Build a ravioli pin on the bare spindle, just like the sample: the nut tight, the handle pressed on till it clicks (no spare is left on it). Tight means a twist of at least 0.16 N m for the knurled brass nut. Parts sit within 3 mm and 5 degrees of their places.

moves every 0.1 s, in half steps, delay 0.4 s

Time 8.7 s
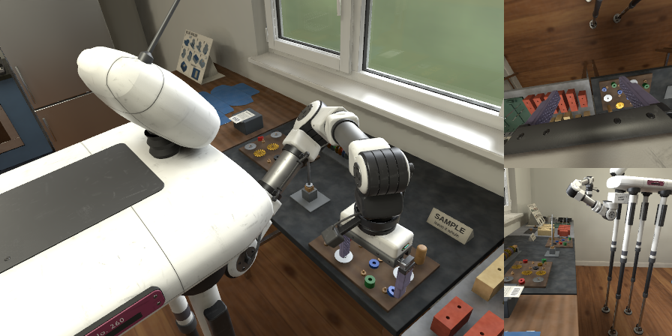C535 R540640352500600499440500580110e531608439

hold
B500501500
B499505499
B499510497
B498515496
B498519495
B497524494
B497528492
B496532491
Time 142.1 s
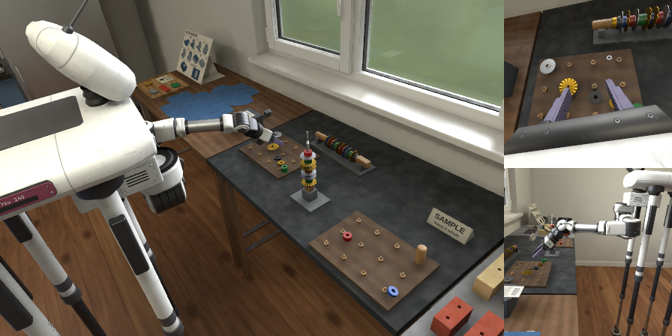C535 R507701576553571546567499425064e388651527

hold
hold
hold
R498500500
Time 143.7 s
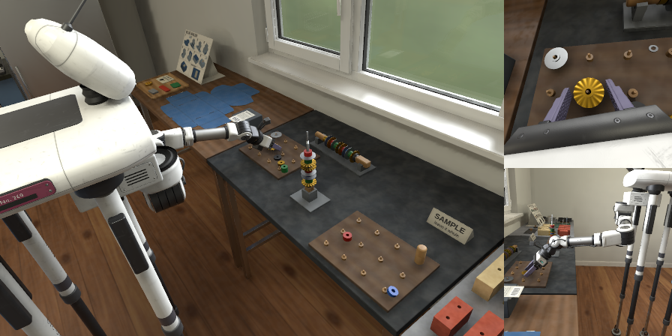C535 R505719592550571549570500429064e393661529

hold
hold
hold
R500486500
R500464500500500500495
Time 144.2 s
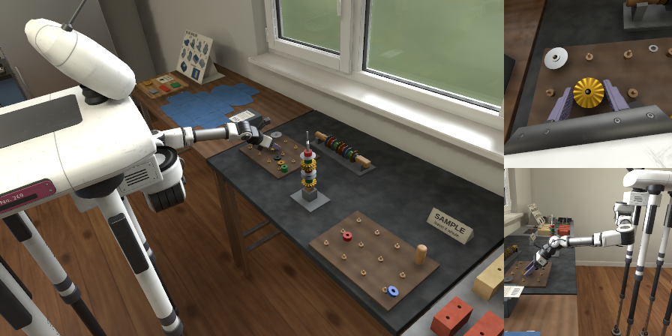C535 R505719592550571549570500429053e393661529

R500438490
R504418472500502500500e488450499
R510412449500504500500e484444498
R514418429500508500500e481446494
R517426416500510500500e485454494
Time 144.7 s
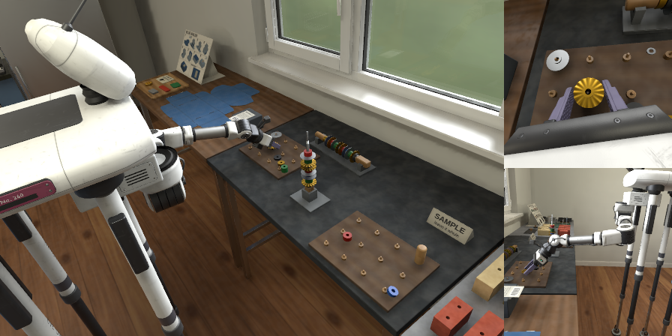C535 R505716592550571549570500428053e393659529

R516430413500508500500e487458493
R516430411500508500500e491456494
R518430412500510500500e497454493
R518430412498510500500
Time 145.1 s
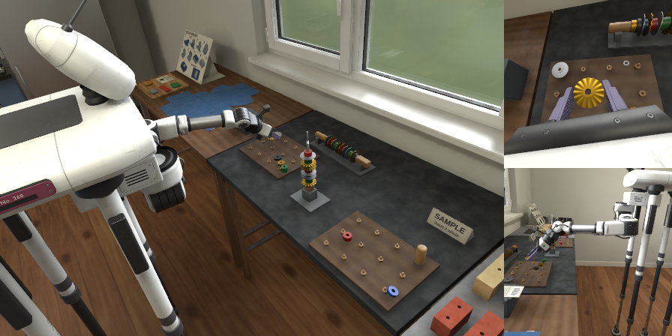C535 R507699582552571548568500426053e390648528

R516430413498508500500
R516430413500508500500
R516430411500508500500
R518430412500510500500
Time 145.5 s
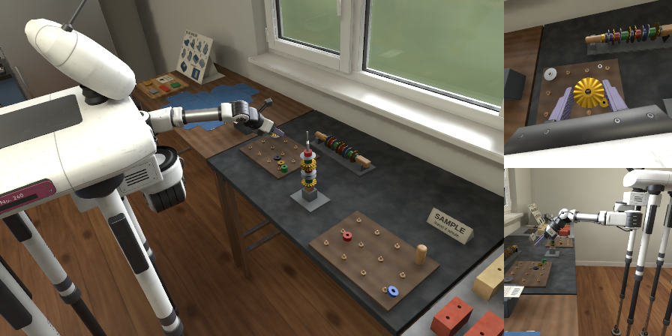C535 R510684564555571545563500422053e388639527

R518430412500510500500
R518430412500508500500
R518430414500508500500e525448491
R524436413500510500500e538468503
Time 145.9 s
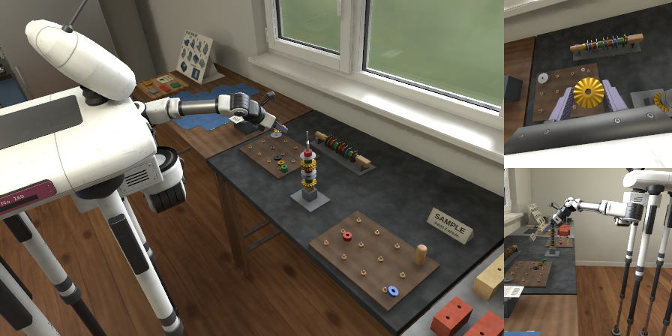C535 R513669545557571541558500419053e389630525

R535446410500510500500e560490516
R551466413500508500500e580490518
R565486423500506500500e600502521
R563498439e595504516
